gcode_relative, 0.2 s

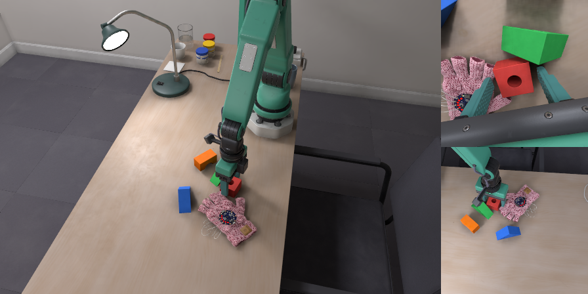R 296 182 34, 0 0 -100, -87 -49 0, 70. Camera 701 746 885, -38 -59 -71, -84 54 1

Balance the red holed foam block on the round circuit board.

G91 G1 X0.2 Y-0.5 Z-0.9
